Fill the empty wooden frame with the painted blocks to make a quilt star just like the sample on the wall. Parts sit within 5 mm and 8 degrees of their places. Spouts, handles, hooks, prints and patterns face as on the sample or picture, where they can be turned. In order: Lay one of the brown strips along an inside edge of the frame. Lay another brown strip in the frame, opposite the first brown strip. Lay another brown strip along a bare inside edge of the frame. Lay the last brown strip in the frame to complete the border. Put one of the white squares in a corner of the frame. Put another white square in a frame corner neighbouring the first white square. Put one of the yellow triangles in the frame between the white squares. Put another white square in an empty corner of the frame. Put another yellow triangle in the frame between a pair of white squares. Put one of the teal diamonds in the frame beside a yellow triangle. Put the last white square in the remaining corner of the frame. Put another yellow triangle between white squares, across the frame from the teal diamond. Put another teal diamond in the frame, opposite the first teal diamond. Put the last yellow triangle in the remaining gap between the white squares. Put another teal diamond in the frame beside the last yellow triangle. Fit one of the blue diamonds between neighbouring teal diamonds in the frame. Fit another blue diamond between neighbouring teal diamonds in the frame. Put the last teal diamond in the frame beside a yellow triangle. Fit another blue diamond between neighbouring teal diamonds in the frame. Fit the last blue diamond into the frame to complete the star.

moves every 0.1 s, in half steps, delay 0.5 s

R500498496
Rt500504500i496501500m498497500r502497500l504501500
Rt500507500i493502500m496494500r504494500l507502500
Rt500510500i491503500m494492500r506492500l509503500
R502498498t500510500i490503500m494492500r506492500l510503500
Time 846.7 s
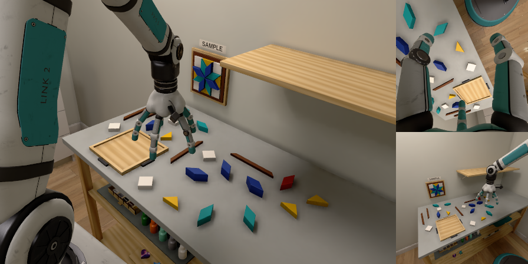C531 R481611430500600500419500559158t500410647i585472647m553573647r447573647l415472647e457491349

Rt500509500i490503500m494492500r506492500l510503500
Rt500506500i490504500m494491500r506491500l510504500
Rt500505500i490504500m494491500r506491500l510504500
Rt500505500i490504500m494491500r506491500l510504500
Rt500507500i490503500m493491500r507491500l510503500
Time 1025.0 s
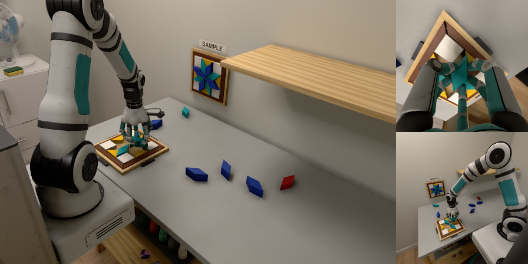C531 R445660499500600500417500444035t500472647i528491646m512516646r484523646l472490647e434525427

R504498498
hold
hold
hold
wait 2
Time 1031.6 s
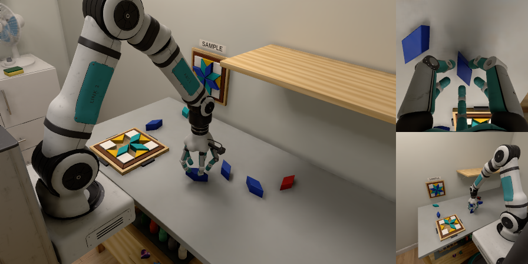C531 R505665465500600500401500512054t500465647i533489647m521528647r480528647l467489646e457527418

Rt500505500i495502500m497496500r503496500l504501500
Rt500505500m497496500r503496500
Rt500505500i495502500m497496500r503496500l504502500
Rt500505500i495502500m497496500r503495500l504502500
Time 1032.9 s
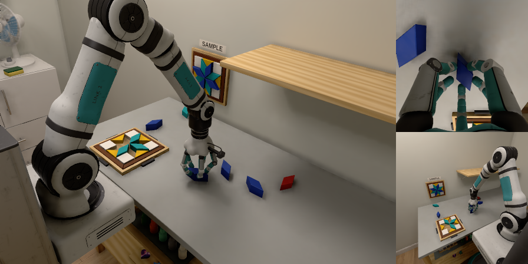C531 R506667466500600500401500512044t500471646i529491647m518525647r482523647l476492647e458527419

Rt500503499i495501498m496496498r504495497l505501497
hold
R500496498
R500482498r503498499l504502498
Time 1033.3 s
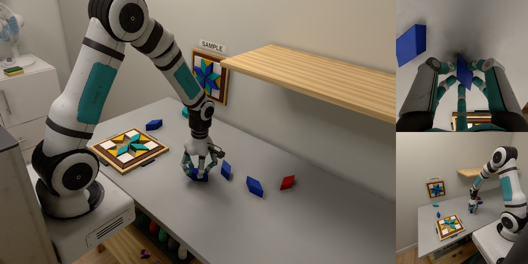C531 R506667466500600500401500512044t500471646i529491646m519525647r482524647l481494647e458527419

R496466500500502500500
R478448507500506500500m497496498
R459438516500512500500
R431452529500522500500
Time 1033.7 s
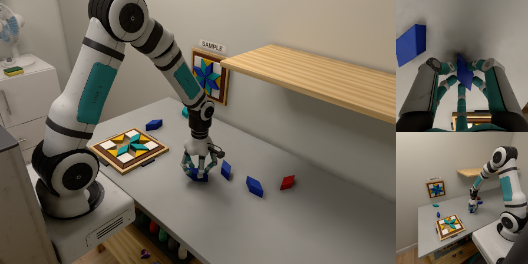C531 R506667466500600500401500512041t500472646i529491646m518524646r483521646l482494646e458527419

R412476538500528500500
R402492544500530500500
R400496542500532502500r504499499
R400498542500532502500
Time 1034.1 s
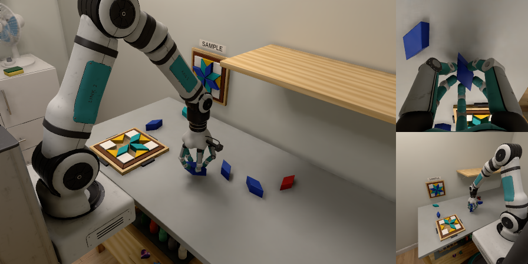C531 R503659467500600500401500515041t500472646i529491646m518524646r484521646l482494646e454525416

R400500542500530502500
R400500544500530502500
R402498542502532502500
R406498540502530500500
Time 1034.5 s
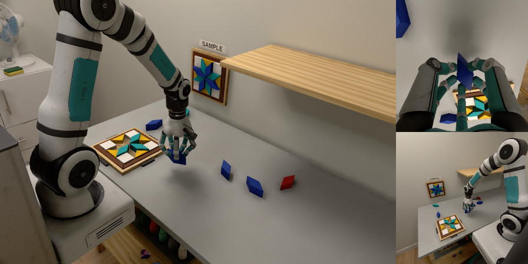C531 R481654477501600500407501538041t500472646i529491646m519524646r484521646l482494646e443521414

R412500538500528500500
R425500533500524502500
R441500524502518502500
R465502513502512502500
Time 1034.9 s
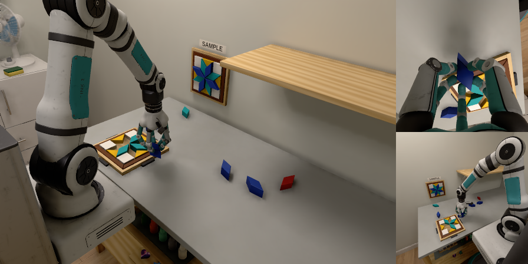C531 R460654486501600500419501558041t500472646i529491646m519524646r484521646l482494646e437521417

R484506505m495497498l503501498
R496504500
hold
hold
